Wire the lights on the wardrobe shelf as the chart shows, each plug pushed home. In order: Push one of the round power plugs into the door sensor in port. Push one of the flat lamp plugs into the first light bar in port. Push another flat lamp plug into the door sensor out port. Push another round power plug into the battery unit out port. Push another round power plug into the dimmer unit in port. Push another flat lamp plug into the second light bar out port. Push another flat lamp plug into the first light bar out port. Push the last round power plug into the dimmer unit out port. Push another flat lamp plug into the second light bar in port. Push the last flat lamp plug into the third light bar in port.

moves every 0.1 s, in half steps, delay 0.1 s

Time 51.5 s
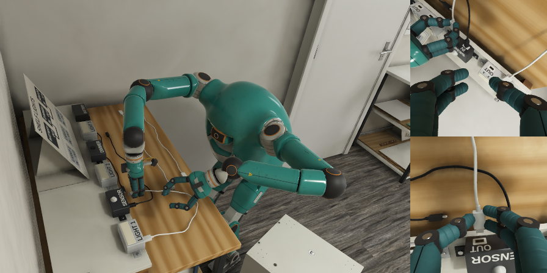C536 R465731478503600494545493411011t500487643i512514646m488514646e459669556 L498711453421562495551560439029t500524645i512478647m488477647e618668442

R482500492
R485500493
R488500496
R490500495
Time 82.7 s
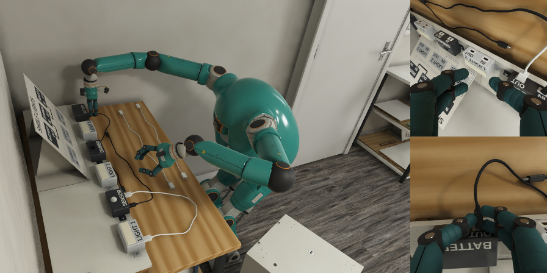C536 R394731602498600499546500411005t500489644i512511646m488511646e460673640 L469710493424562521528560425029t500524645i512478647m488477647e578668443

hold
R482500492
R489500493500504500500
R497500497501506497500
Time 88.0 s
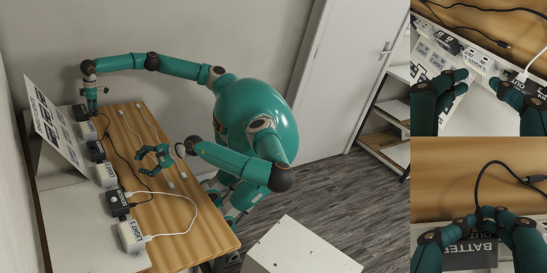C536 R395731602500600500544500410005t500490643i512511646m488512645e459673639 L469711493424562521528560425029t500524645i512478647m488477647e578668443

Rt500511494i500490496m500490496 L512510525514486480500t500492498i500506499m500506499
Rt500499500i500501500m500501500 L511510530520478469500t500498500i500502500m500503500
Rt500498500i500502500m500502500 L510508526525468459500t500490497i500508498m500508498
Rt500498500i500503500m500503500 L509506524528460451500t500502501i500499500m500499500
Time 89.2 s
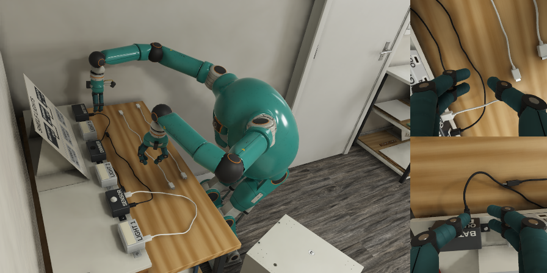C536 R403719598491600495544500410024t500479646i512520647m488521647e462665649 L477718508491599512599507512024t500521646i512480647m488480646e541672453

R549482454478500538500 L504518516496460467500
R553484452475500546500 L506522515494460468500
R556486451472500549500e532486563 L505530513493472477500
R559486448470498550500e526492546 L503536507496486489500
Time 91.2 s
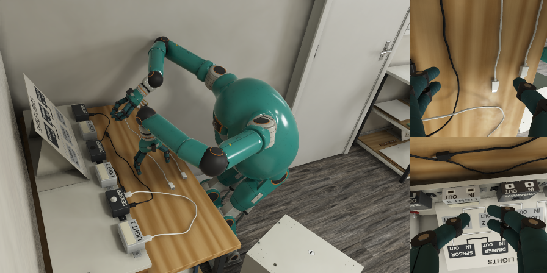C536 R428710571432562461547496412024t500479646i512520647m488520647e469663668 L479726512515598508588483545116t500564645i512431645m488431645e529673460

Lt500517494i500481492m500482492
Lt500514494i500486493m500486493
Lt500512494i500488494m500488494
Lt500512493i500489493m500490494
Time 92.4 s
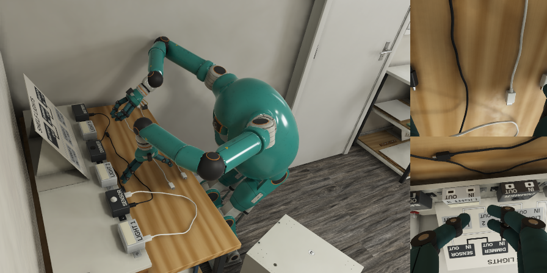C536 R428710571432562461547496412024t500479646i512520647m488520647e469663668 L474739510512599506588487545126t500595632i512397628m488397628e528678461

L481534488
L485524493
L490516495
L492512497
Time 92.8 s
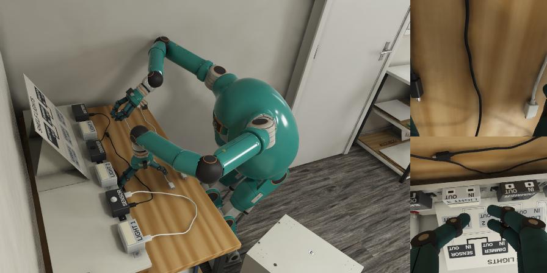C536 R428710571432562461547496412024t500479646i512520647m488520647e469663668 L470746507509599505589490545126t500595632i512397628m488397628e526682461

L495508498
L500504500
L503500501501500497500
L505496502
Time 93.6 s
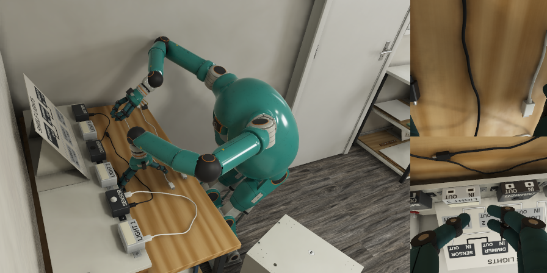C536 R428710571432562461547496412024t500479646i512520647m488520647e469663668 L471745508516598508588482545126t500595632i512397628m488397628e525682462

L518478508512500476500
L519478510512500474500
L519480510510500477500
L519484510510500481500
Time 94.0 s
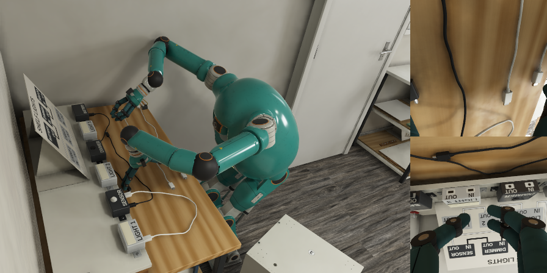C536 R428710571432562461547496412024t500479646i512520647m488520647e469663668 L476740510532593516583464543126t500595632i512397628m488396628e523682465

L518490508507500489500
L516494509502500495500
L511486507
L508476503499500503500
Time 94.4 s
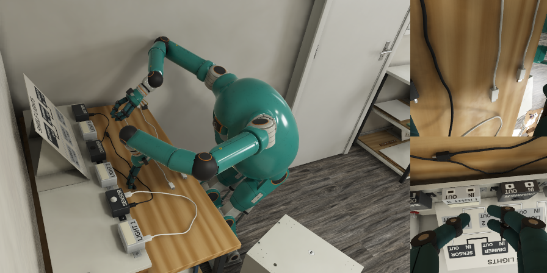C536 R428710571432562461547496412024t500479646i512520647m488520647e469663668 L479738512539590520580456541126t500595632i512397628m488396628e523683465

L505474502490500519500
L505476502483500534500
L503484501488500526500
hold
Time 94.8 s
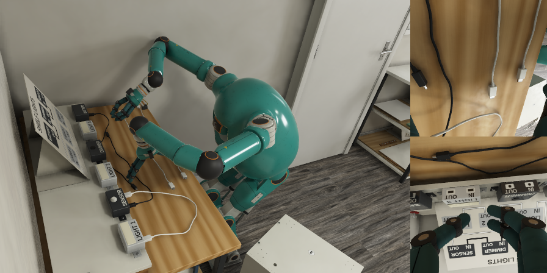C536 R428710571432562461547496412024t500479646i512520647m488520647e469663668 L480733513524596513586473544126t500595632i512397628m488396628e526678462

hold
L500500500
Lt500498502i500505505m500505505
Lt500492507i500517513m500517513
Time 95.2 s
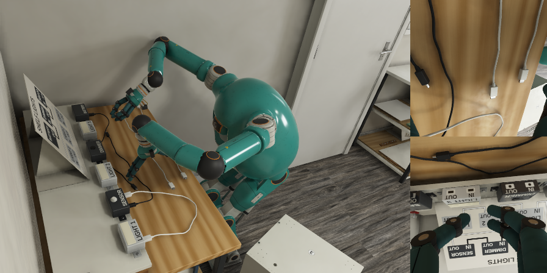C536 R428710571432562461547496412024t500479646i512520647m488520647e469663668 L480733513523597512586474544126t500595632i512397628m488396628e527678461

Lt500480513i500529518m500529518
Lt500485509i500520512m500522513
Lt500479510i500530512m500531512
Lt500466511i500536510m500536510
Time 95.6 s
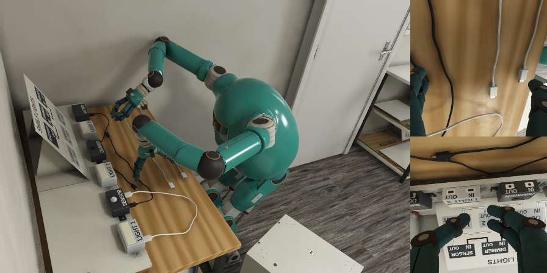C536 R428710571432562461547496412024t500479646i512520647m488520647e469663668 L480733513523597512586474544126t500579643i512421644m488422645e527678461

Lt500468509i500537507m500537507
Lt500475505i500535503m500535502
Lt500485501i500525499m500525499
Lt500487499i500520496m500519496
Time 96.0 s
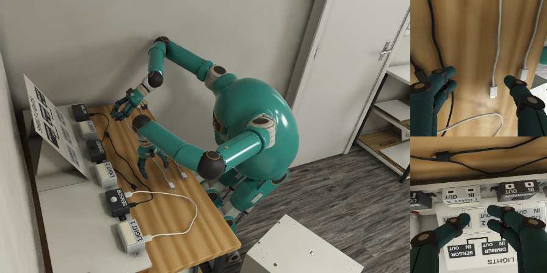C536 R428710571432562461547496412024t500479646i512520647m488520647e469663668 L480733513523597512586474544066t500546653i512462653m488463653e527678461

Lt500486497i500514495m500514495
Lt500484495i500510495m500510495
Lt500483493
L497500499498500501500t500487495i500504499m500504499
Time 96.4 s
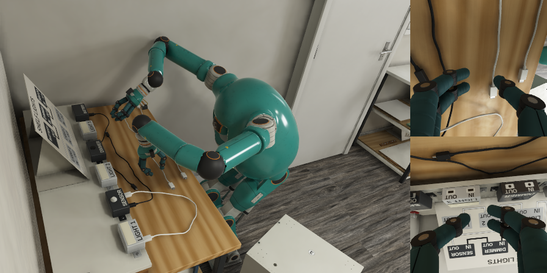C536 R428710571432562461547496412024t500479646i512520647m488520647e469663668 L480733513523597512586474544031t500528650i512480647m488481647e527678461

L487494488497502503500t500496497i500499500m500499500
L474488478497504508500t500500499m500498500
L461482470494510517500
L454478462490514525500e506476498
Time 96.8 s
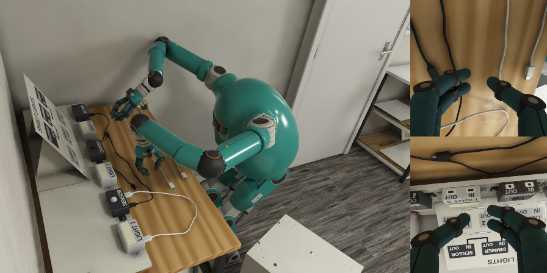C536 R428710571432562461547496412024t500479646i512520647m488520647e469663668 L476731509519598510588479542023t500521646i512480647m488481647e527677461

L454478462488514526500
L457480465490514523500
L464484473493510515500
L473488480
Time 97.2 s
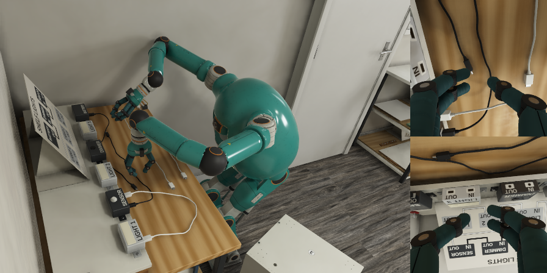C536 R428710571432562461547496412024t500479646i512520647m488520647e469663668 L466727501502600501594498533024t500521646i512480647m488480647e528673461

L486494490
L497498497498500501500
L500500500
hold
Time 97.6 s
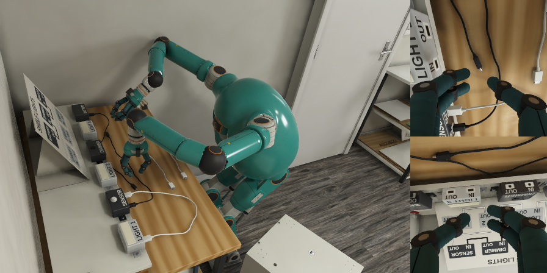C536 R428710571432562461547496412024t500479646i512520647m488520647e469663668 L463726499500600500595500533024t500521646i512480647m488480647e528672461

L500504500500498500500
L499520503500486500500
L498540507501474502500
L499552509503466501500
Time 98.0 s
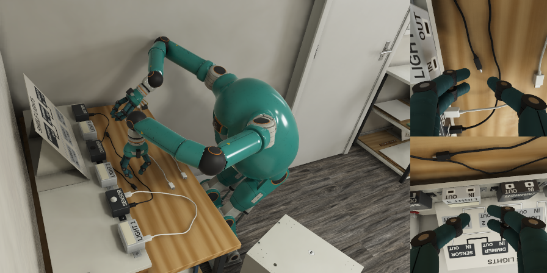C536 R428710571432562461547496412024t500479646i512520647m488520647e469663668 L463729499500600500592500539024t500521646i512480647m488480647e527673461

L498556507502464499500
L496554506500476500500
L498550505
L499536503
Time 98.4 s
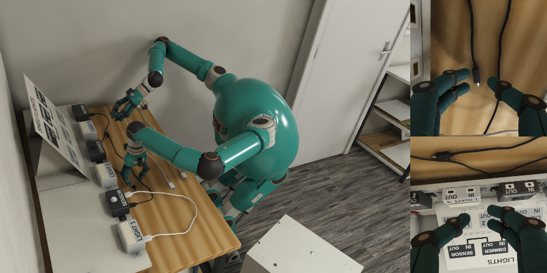C536 R428710571432562461547496412024t500479646i512520647m488520647e469663668 L462740501500600500582500557024t500521646i512480647m488480647e526679462

L501524502
L500512500
hold
hold
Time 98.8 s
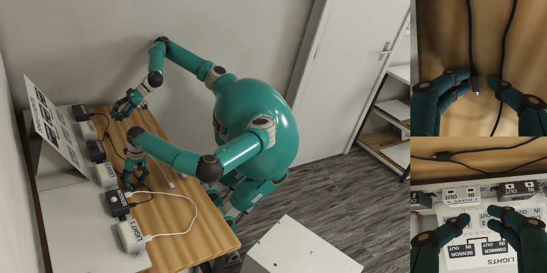C536 R428710571432562461547496412024t500479646i512520647m488520647e469663668 L463745501500600500582500557024t500521646i512480647m488480647e526682462

hold
L500502500
Le500494500
L500502500
hold
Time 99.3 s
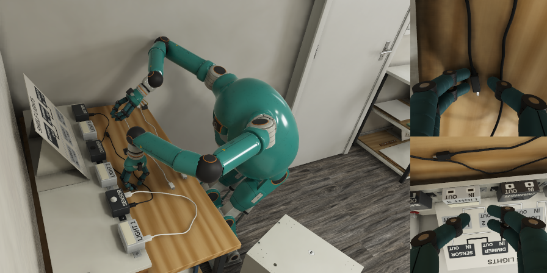C536 R428710571432562461547496412024t500479646i512520647m488520647e469663668 L463745502500600500582500557024t500521646i512480647m488480647e526681462

hold
L500504500
L500506500
hold
hold
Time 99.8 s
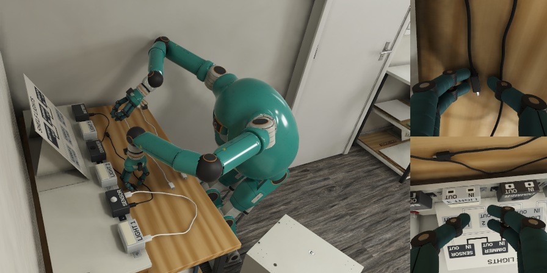C536 R428710571432562461547496412024t500479646i512520647m488520647e469663668 L463745502500600500582500557024t500521645i512480647m488480647e526681462

L501502497t500495500i500506500m500505500
L500500496
Lt500495500i500506500m500505500
L502502499t500495500i500507499m500505500
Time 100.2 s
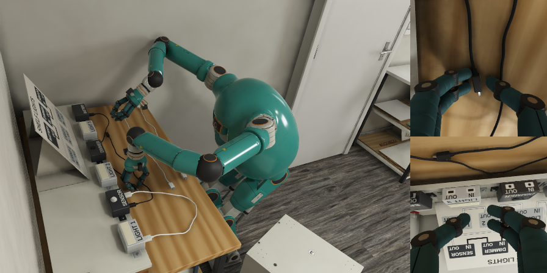C536 R428710571432562461547496412024t500479646i512520647m488520647e469663668 L463745501500600500582500557018t500518645i512483647m488483647e526681462

L500504500t500495500i500506499m500505500
Lt500495500i500506500m500505500
Lt500501500i500500499m500505500
Lt500498499i500502499m500501499
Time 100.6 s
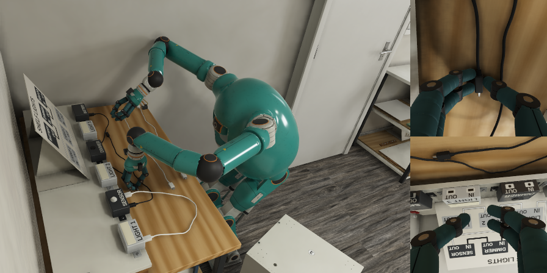C536 R428710571432562461547496412024t500479646i512520647m488520647e469663668 L463745501500600500582500557009t500514646i512488647m488488647e527681461

Lt500481491i500515493m500514494
Lt500465478i500528485m500525486
Lt500457466i500536477m500534478
Lm500534478
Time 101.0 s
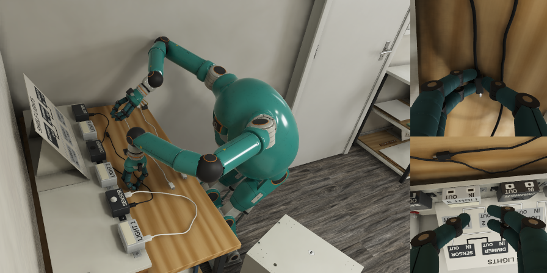C536 R428710571432562461547496412024t500479646i512520647m488520647e469663668 L463745501500600500582500557005t500512645i512489646m488490646e526681461

Lt500460469i500535478
hold
L502498499t500462470
L503484501
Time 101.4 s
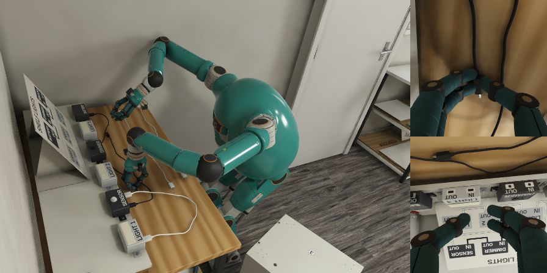C536 R428710571432562461547496412024t500479646i512520647m488520647e469663668 L463745501500600500582500557003t500510643i512489646m488490646e526681461

L503464501
L507442502
L518424502
L536410499500498500500
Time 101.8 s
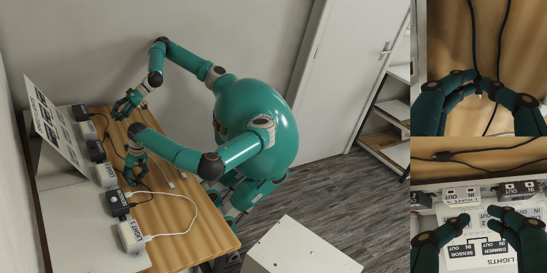C536 R428710571432562461547496412024t500479646i512520647m488520647e469663668 L464738501500600500582500557003t500510643i512490646m488490646e527678461

L556404500e535448480
L574418515e542450480
L587442538
L580470564
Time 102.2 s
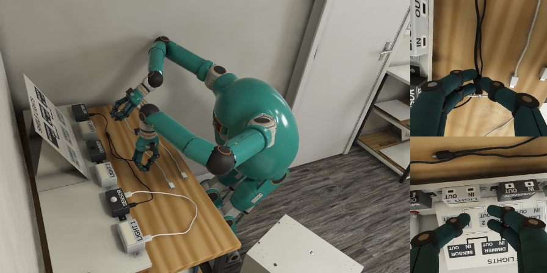C536 R428710571432562461547496412024t500479646i512520647m488520647e469663668 L475718502499600500582501558003t500510643i512490646m488490646e535668457

L556488586501506497500
L506504590501532497500
L462514581499560498500
L447518565497578499500e433514555
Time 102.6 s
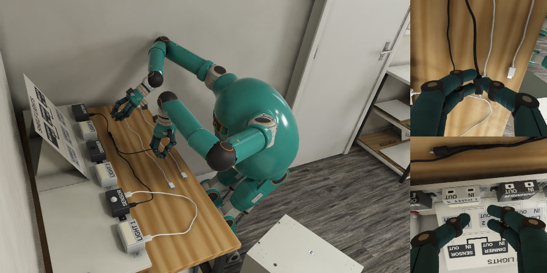C536 R428710571432562461547496412024t500479646i512520647m488520647e469663668 L486714519499600500587501549003t500510643i512490646m488490646e531666460

L453516552498586501500e448512549
L454512543500588500500e458514541
L453512539500590500500e461514543
L449514534498592501500
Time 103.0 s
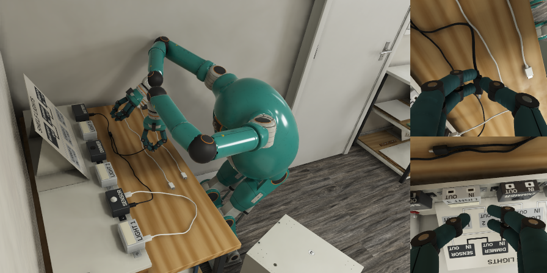C536 R428710571432562461547496412024t500479646i512520647m488520647e469663668 L475718531500600500599500489003t500510643i512490646m488490646e519669471

L445512529499592503500
L441512520499590503500
L436516511498588501500
L419520507498576501500
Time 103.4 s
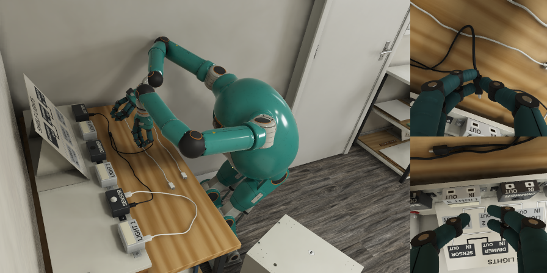C536 R428710571432562461547496412024t500479646i512520647m488520647e469663668 L463721537500600500569500428003t500510643i512490646m488490646e511672480

L404524502498558501500e468504563
L411530495499534503500
L426532490
L450532487
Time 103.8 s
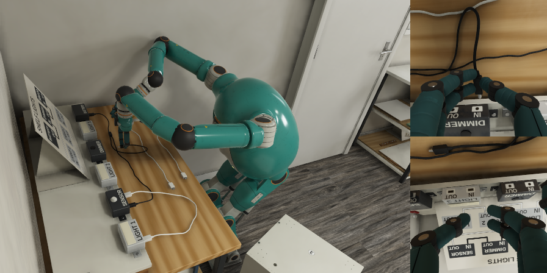C536 R428710571432562461547496412024t500479646i512520647m488520647e469663668 L444726538500600500532500405003t500510643i512490646m488490646e504675493

L468522489
L485512493
hold
hold
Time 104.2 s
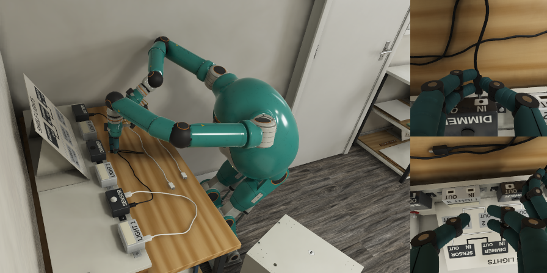C536 R428710571432562461547496412024t500479646i512520647m488520647e469663668 L436732536499600500532500405003t500510643i512490646m488490646e502677499

L500500500
hold
L497504499498500501500
L497506497498502501500
L494504496
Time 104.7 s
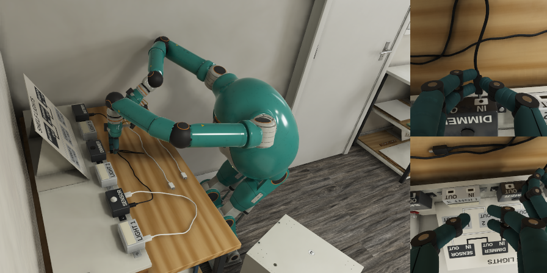C536 R428710571432562461547496412024t500479646i512520647m488520647e469663668 L436732536499600499532500405003t500510643i512490646m488490646e502678499

L492500495
L490500495
L490500495
L490500495
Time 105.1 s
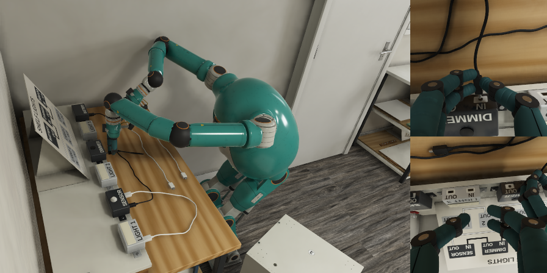C536 R428710571432562461547496412024t500479646i512520647m488520647e469663668 L435733535499600499531500405003t500510643i512490646m488490646e502678500

L492498495
hold
hold
L492498497
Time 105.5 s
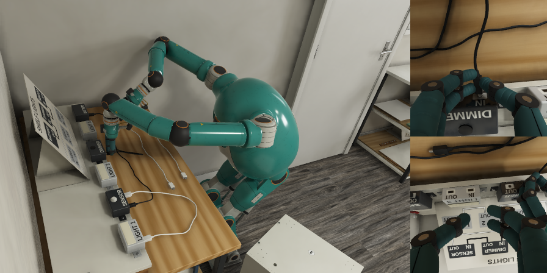C536 R428710571432562461547496412024t500479646i512520647m488520647e469663668 L433733534499600499531500405003t500510643i512490646m488490646e501678502

L487498494499500503500
L485498493
L481498490
L484500491499500503500
